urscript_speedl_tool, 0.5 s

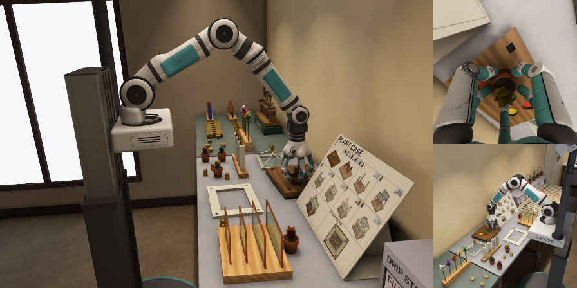R 295 543 1214, 1 100 0, -16 0 99, 51, tips 0 -34 146, 31 -11 146, 20 27 146, -20 27 146, -32 -11 146. Base. Camera 1430, -1 31 95, 100 5 0

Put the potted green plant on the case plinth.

speedl(in_tool([0.017, 0.030, -0.177, 0.00, 0.00, 0.12]), a=5)
rq_move(164)
set_thumb([0.000, -0.006, 0.004])
set_index([0.007, -0.002, 0.003])
set_middle([0.002, 0.004, 0.000])
set_ring([-0.004, 0.004, 0.000])
set_little([-0.006, -0.002, 0.002])
set_base([0.000, 0.000, 0.000])
